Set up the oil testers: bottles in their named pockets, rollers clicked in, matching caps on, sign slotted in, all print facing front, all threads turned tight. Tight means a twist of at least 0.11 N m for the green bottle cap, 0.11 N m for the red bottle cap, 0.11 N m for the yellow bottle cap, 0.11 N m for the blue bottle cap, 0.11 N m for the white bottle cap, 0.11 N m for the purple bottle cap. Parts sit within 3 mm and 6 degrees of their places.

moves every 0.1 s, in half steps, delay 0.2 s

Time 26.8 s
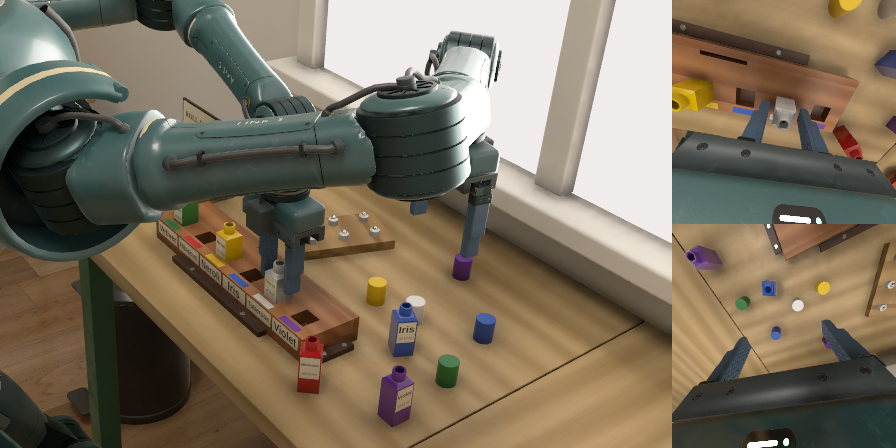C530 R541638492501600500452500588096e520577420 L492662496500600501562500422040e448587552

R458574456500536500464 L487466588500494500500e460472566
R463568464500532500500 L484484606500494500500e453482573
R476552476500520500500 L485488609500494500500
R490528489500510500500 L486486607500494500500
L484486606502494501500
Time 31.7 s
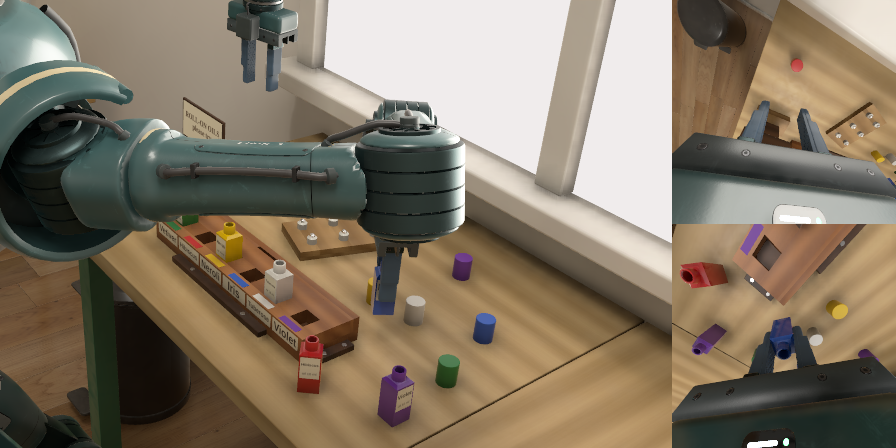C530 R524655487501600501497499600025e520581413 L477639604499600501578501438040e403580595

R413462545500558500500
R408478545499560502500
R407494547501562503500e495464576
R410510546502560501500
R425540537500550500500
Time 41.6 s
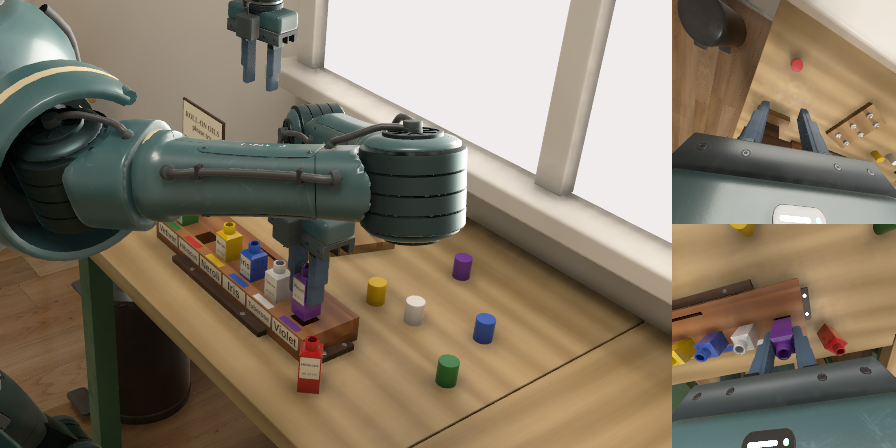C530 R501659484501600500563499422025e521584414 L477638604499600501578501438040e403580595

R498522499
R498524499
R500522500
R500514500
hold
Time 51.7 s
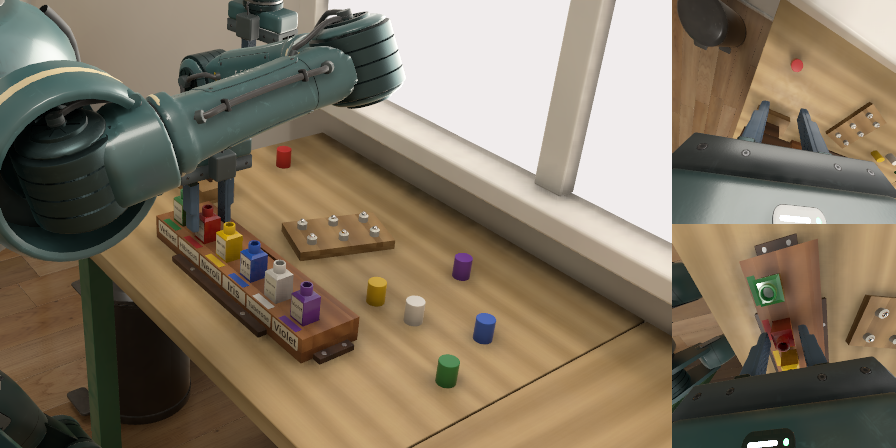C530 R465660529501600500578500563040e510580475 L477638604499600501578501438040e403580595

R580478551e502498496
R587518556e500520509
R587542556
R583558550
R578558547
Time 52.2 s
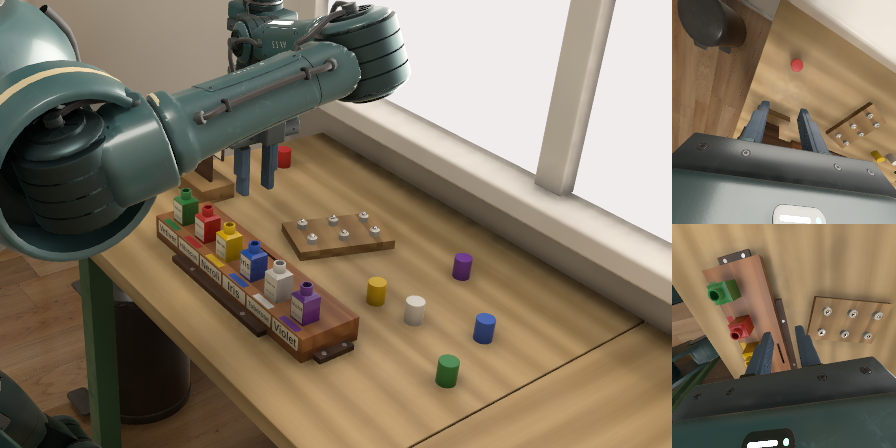C530 R483653540500600500578500563031e511577473 L477639604499600501578501438040e403580595

R558552536
R537542525
R517524512501500498500
hold
hold
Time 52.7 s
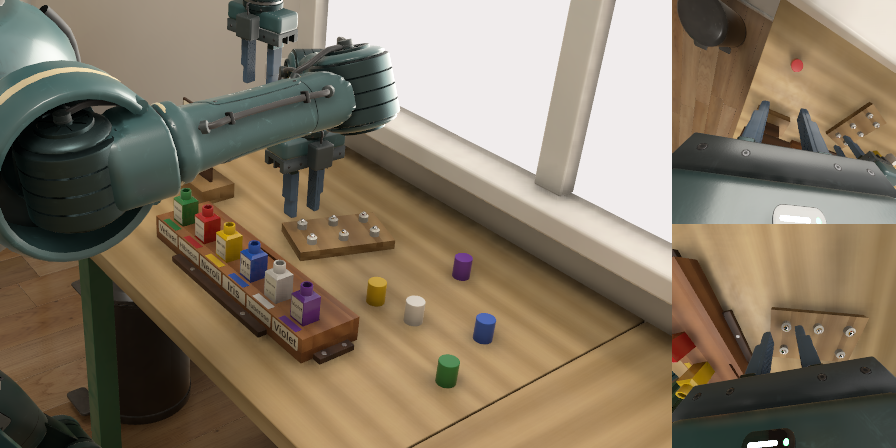C530 R498665550500600500578500563031e510589478 L477639604499600501578501438040e403580595

R500500500
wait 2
R502512501
R502524501
R500532500498500499500
R498528499
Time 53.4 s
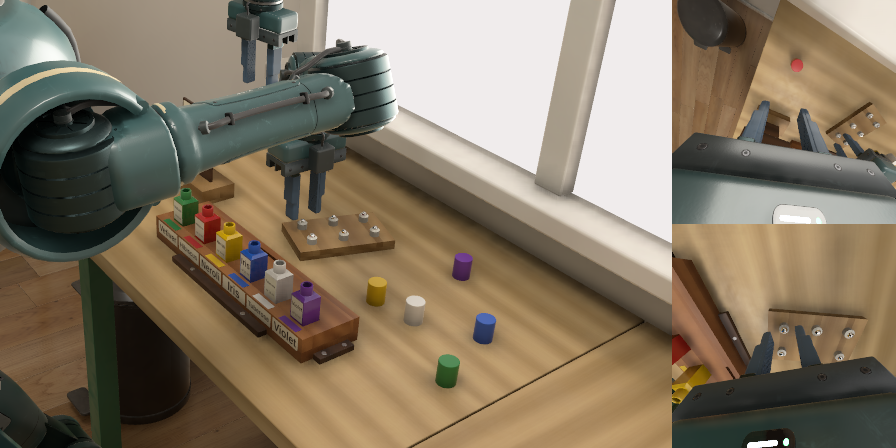C530 R498667550501600501578499563031e510590479 L477638604499600501578501438040e403580595

R500518500
hold
hold
R498500499500500500469
hold
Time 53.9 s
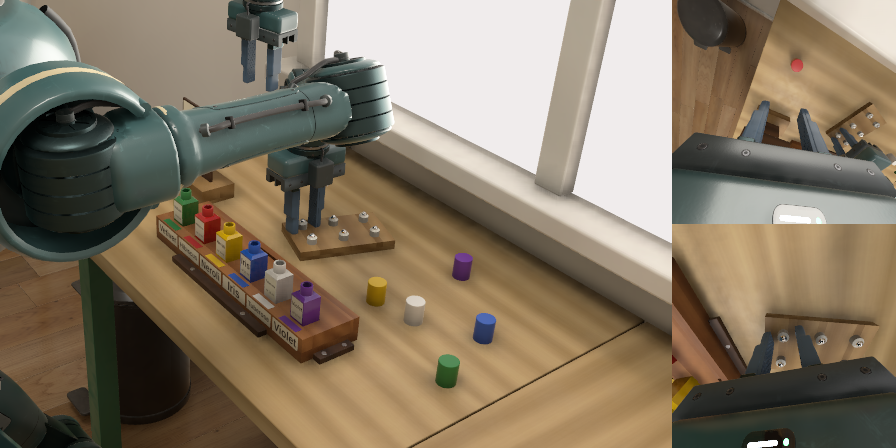C530 R498672550501600500578499563031e509593480 L477639604499600501578501438040e403580595

R500500500
hold
hold
hold
hold
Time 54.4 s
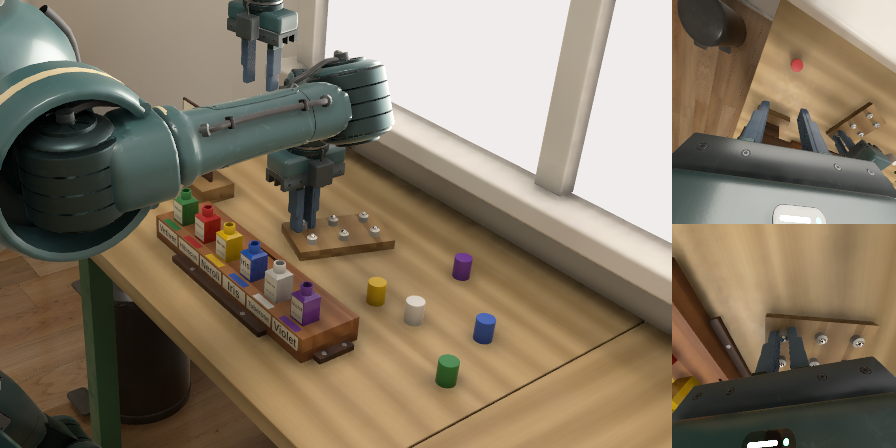C530 R498672550501600500578499563013e509593480 L477639604499600501578501438040e403580595

hold
R500482500
R496460500
R480438496503500499500
R456432490
R428436484
R409450480
R399456477
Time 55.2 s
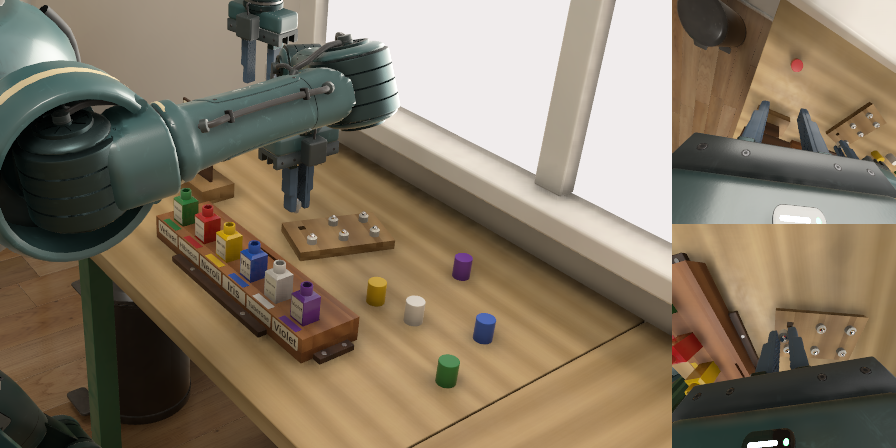C530 R494661549502600501578498563013e510586478 L477639604499600501578501438040e403580595

R397458477e478460515
R397464477e475462517
R401472476e473470521
R419490480499500502500e478484521
R441504485
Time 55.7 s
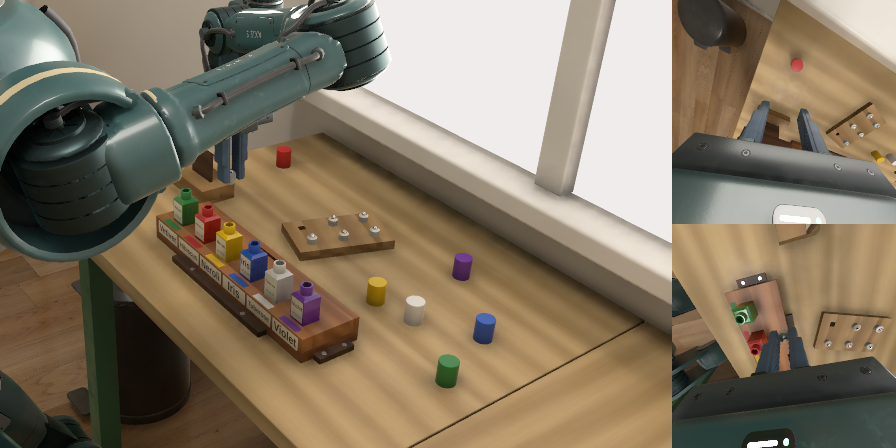C530 R469650543502600501578498563013e506576480 L477639604499600501578501438040e403580595

R470512493
R490512498
R500508500
hold
hold
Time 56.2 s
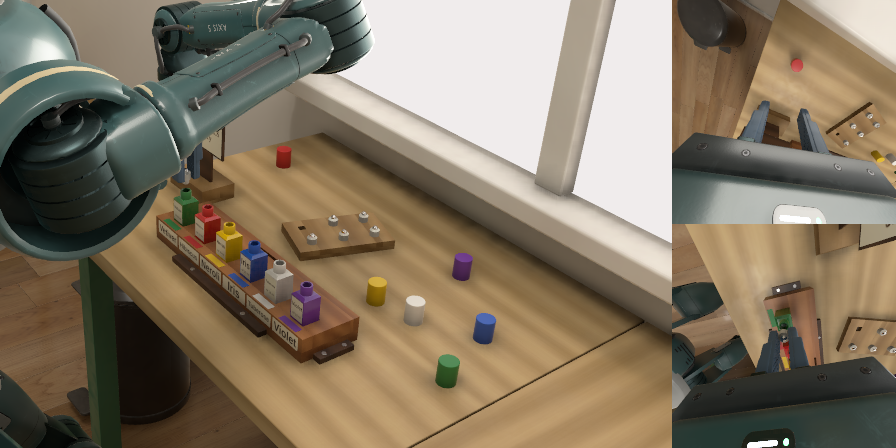C530 R456650540501600501578499563013e502574484 L477639604499600501578501438040e403580595

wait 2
R501504503
R500510504497500501500
R498514504
R499516502
R500516500
R500514500
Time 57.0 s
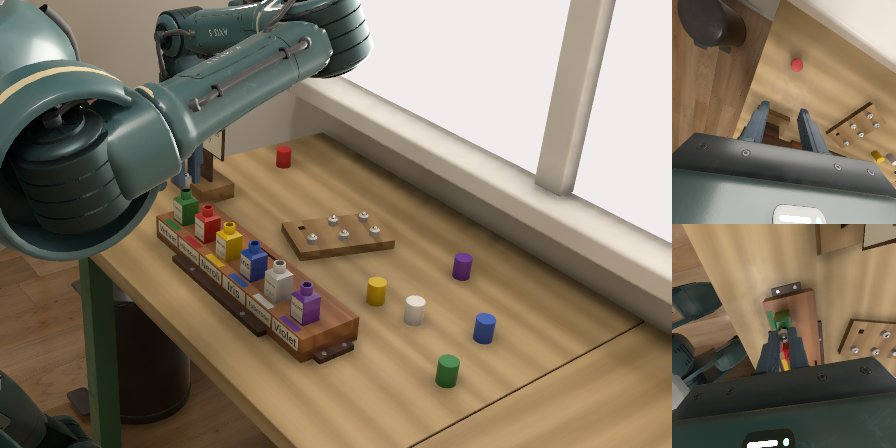C530 R456652541501600499578500563013e502576485 L477639604499600501578501438040e403580595

R500508500
hold
hold
R500504500500500500513
hold
hold
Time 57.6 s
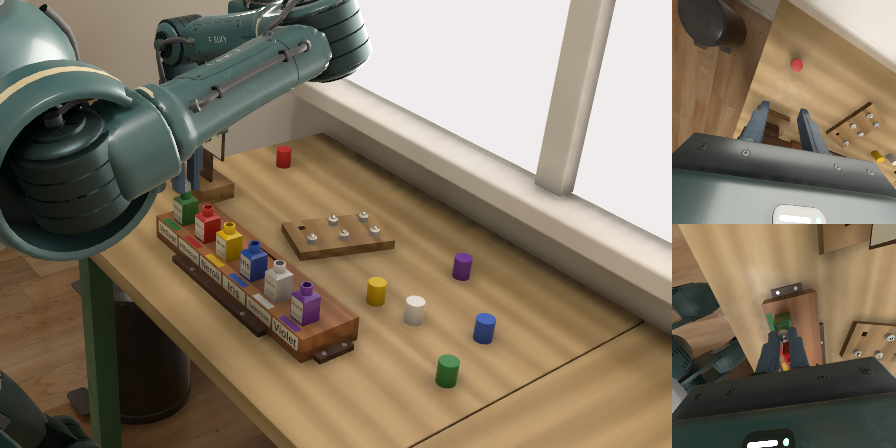C530 R456654541501600499578500563013e502577486 L477638604499600501578501438040e403580595

hold
R500490500
R500474500
R500470500500500500474
R500482500
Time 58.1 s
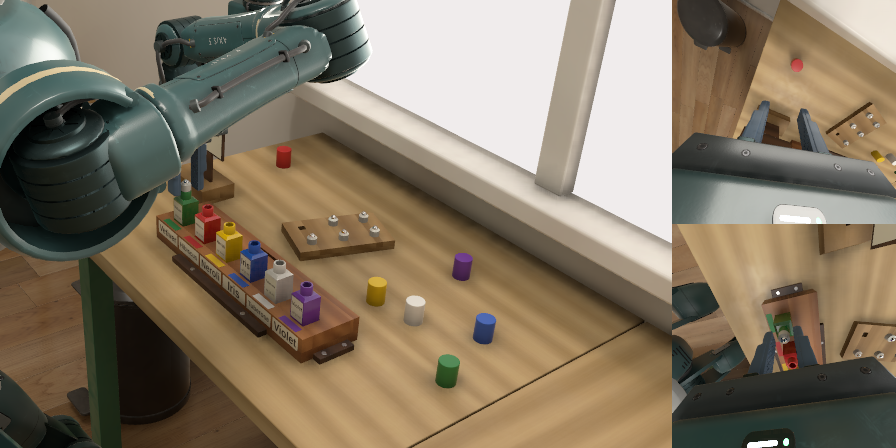C530 R456654541501600499578500563026e502577486 L477639604499600501578501438040e403580595

hold
hold
hold
hold
R501506498
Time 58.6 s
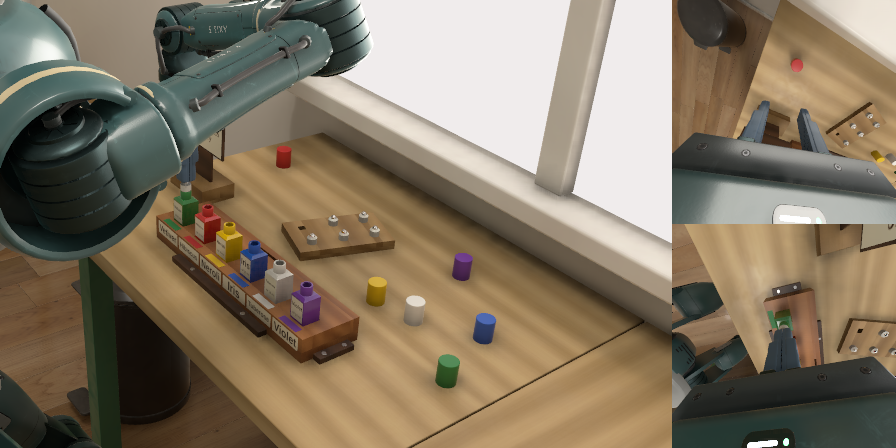C530 R456650541501600499578500563000e502575485 L477639604499600501578501438040e403580595

R500514500
R500524500
R499534497
R500538496
R501538498
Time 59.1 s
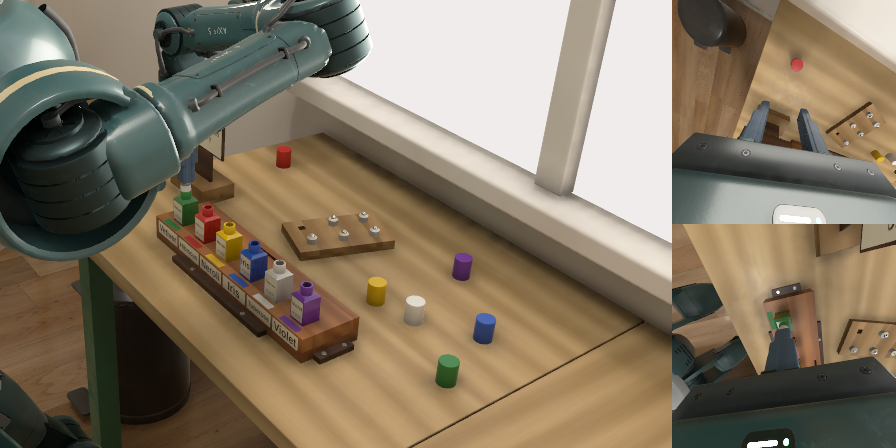C530 R456651541501600500578499563000e502575485 L477638604500600501578501438040e403580595

R501528498
R501510498
R501494498497500501531
R501482498
R498478499
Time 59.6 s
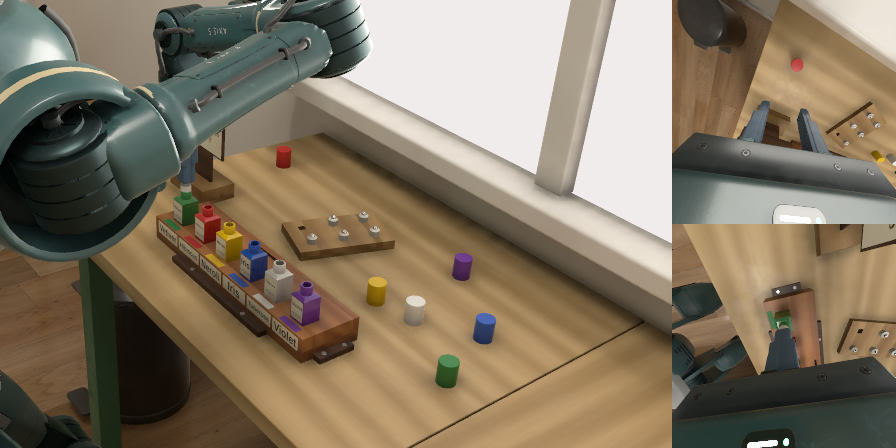C530 R456651541501600500578500563000e502576485 L477639604499600501578501438040e403580595

R498484499
hold
hold
hold
hold
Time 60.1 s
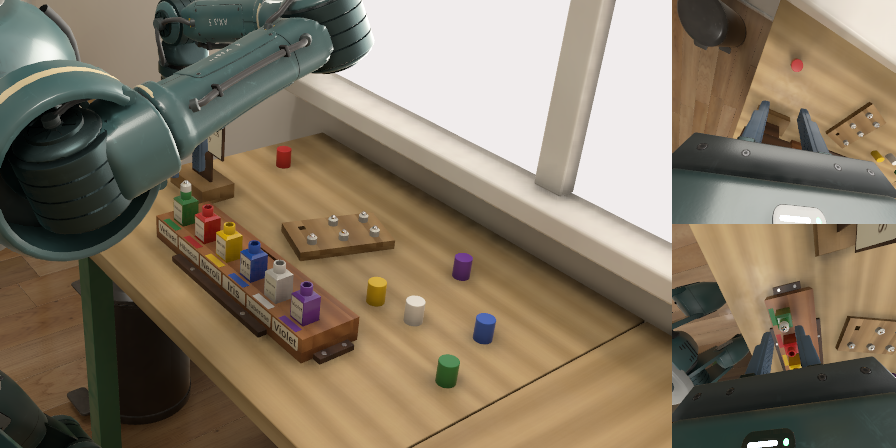C530 R456647540501600499578500563031e502574484 L477638604499600501578501438040e403580595

R517498505
R537498510
R564502517501500498500
R583506521
R593518523
R593530523
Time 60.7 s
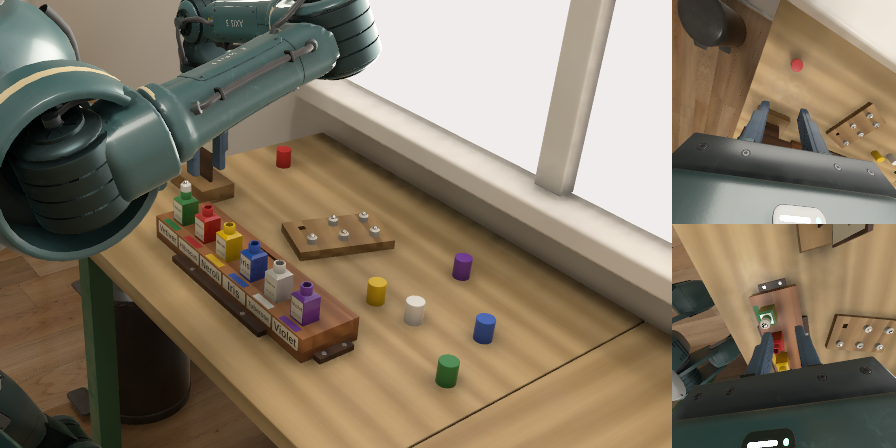C530 R465647543501600500578499563031e504575482 L477638604499600501578501438040e403580595

R591536522
R592538525e511530494
R590540524e506530501
R590540524e503530503
R589540521
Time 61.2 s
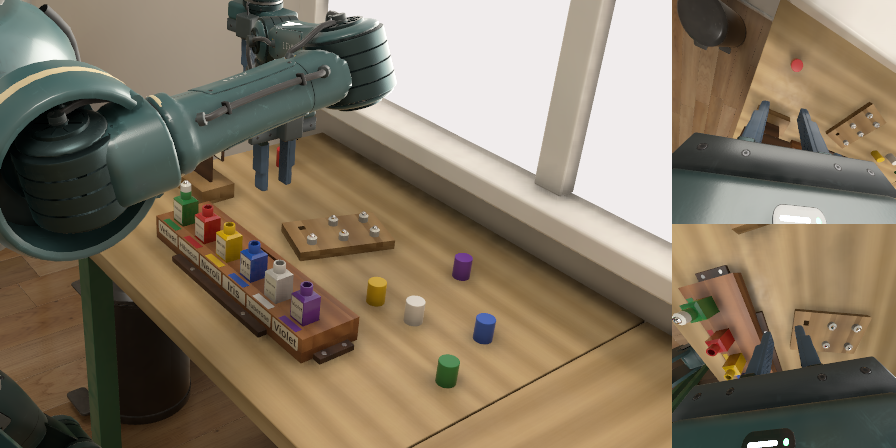C530 R489655549501600500578499563031e508582479 L477638604499600501578501438040e403580595

R584536522
R563532517
R539526511
R517516505
hold
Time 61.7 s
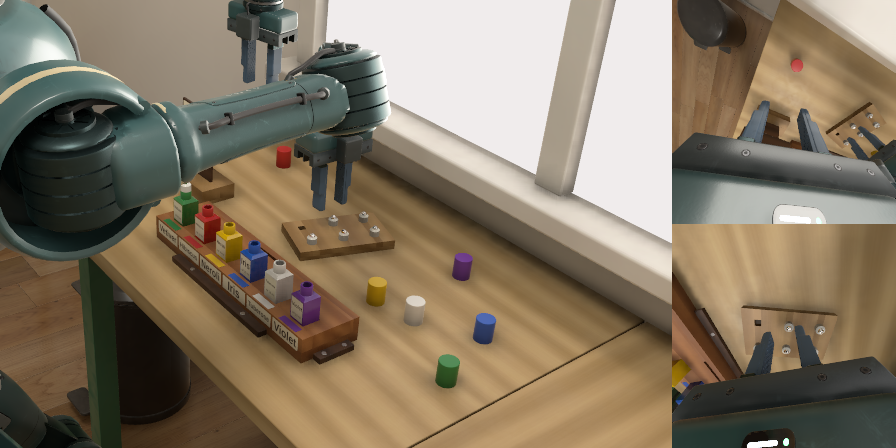C530 R508664554501600500578500563031e508591481 L477639604499600501578501438040e403580595

hold
R498500499
hold
hold
hold
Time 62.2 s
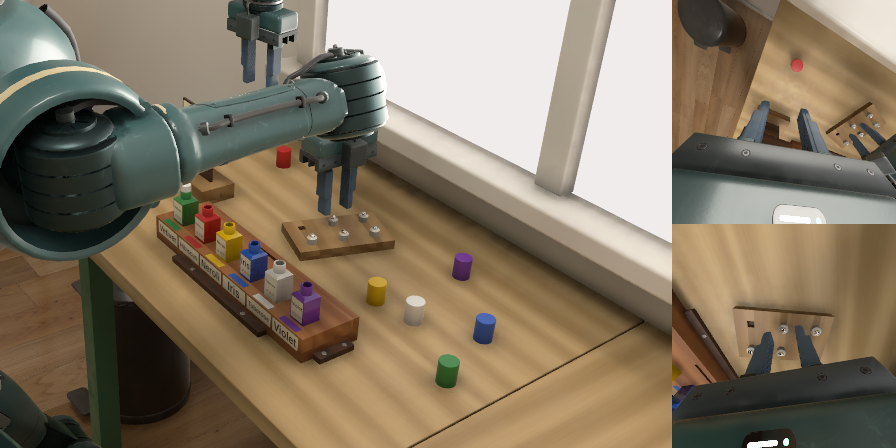C530 R510666555501600500578499563031e508593482 L477638604499600501578501438040e403580595

R500512500
R499524497501500503500
R499532497
R500530500
R500520500
hold
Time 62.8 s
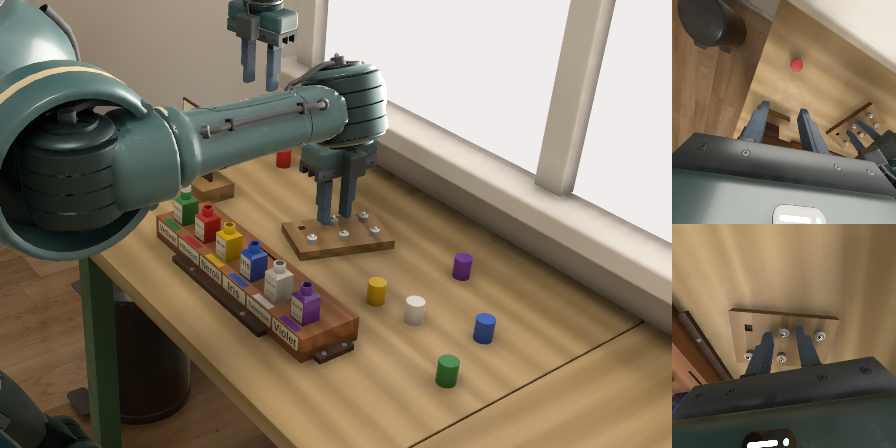C530 R510670554500600500578500563031e508595481 L477639604499600501578501438040e403580595

hold
R500500500500500500469
hold
hold
hold
hold
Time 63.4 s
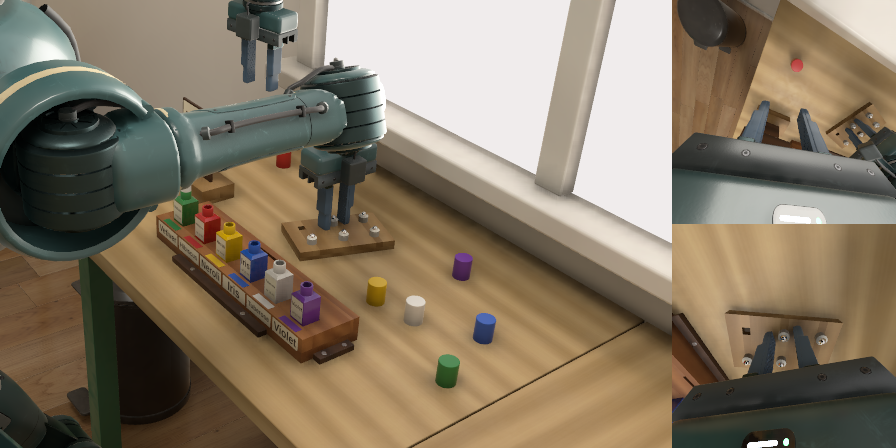C530 R510672555500600500578499563022e508596482 L477639604499600501578501438040e403580595

hold
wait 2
R500482500
R496464498
R484442491501500498500
R467436481
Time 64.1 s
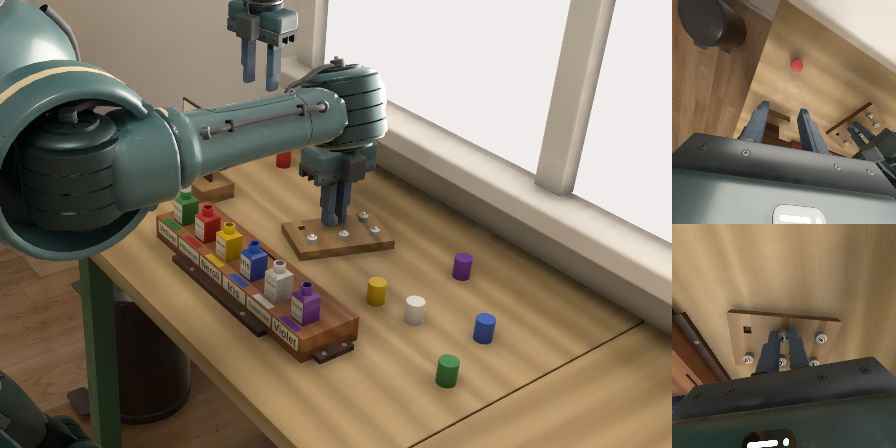C530 R510670555500600500577499563013e508596482 L477639604499600501578501438040e403580595

R442442468
R423458457
R412466451
R411468450
R411468450e500462485
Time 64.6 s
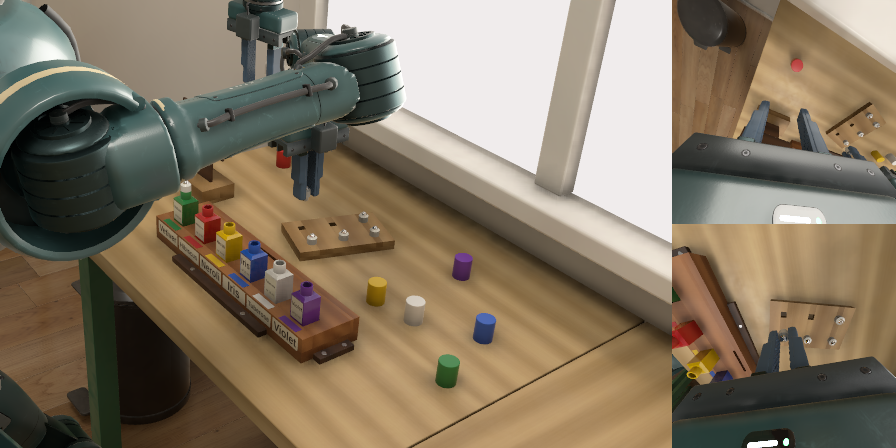C530 R496656547502600501577498563013e511585475 L477639604499600500578501438040e403580595

R412468453e496462489
R412472453e491464496
R414480451
R432494461
R451506472
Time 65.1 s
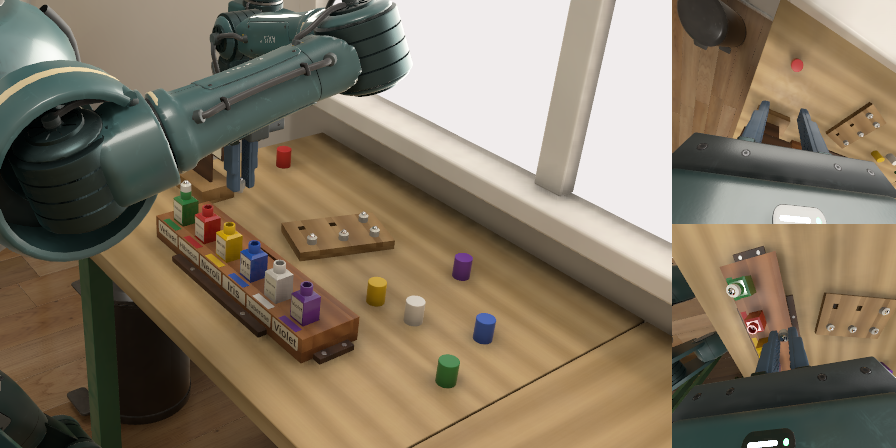C530 R473649534502600501578498563013e511575471 L477639604499600500578501438040e403580595

R475512487
R491514496
hold
hold
hold
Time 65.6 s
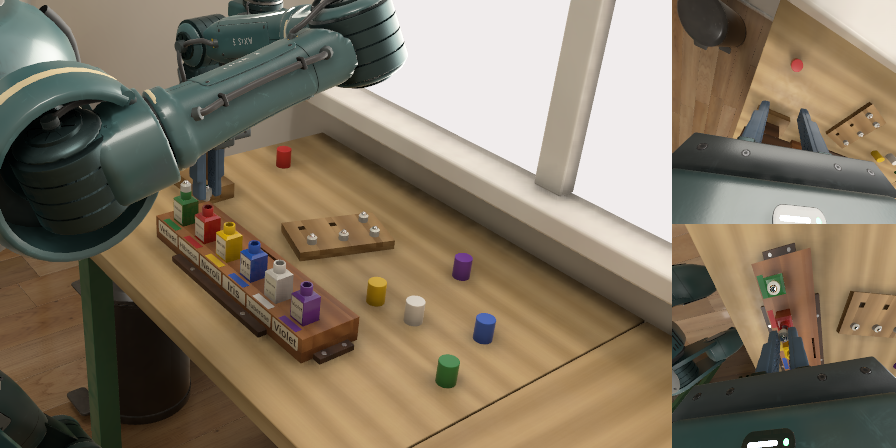C530 R465650529501600500578499563013e510573473 L477638604499600501578501438040e403580595

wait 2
R503504499
R504508500499500502500
R503512499
R502514501
R500514500
R500514500
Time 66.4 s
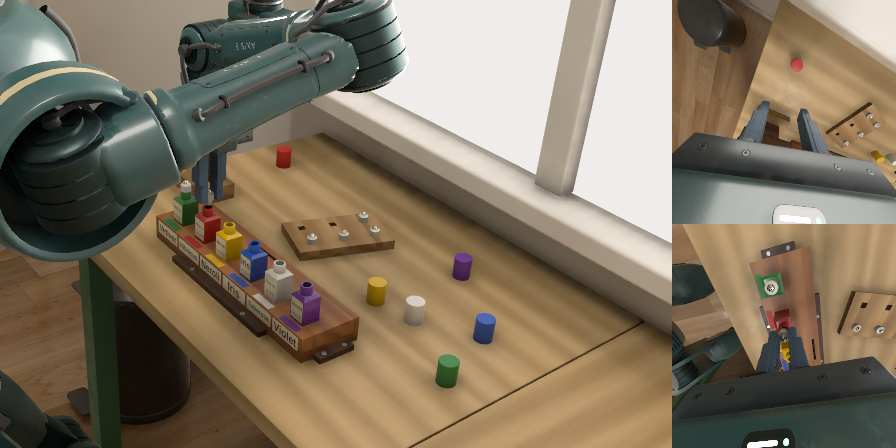C530 R465652529500600500578500563013e510575473 L477639604499600501578501438040e403580595

hold
hold
R500502500
hold
R500502500500500500513
hold
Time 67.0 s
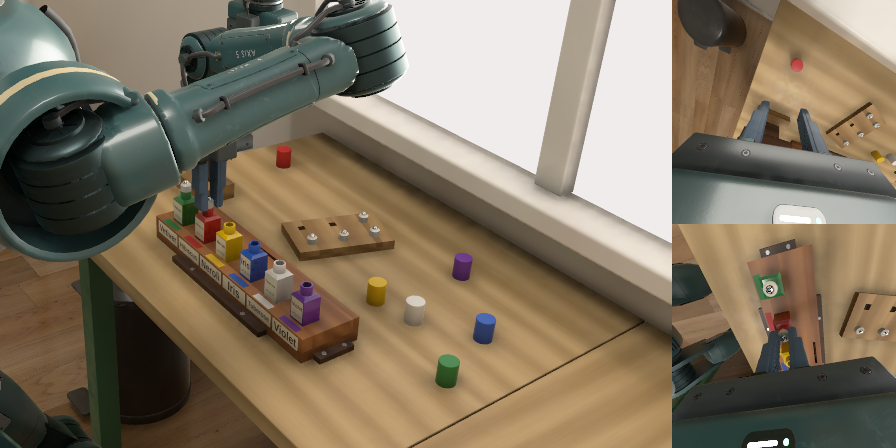C530 R465654529500600500577500563013e510576473 L477638604499600501578501438040e403580595

hold
hold
R500496500
R499482502498500499500
R499468502
R499474502
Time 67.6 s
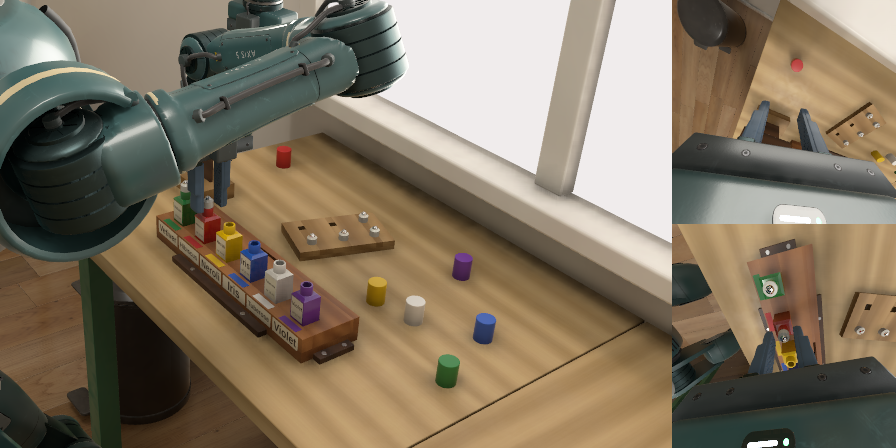C530 R465654529500600500577500563026e510576473 L477639604499600501578501438040e403580595

hold
R500500500
R500500500500500500474
hold
hold
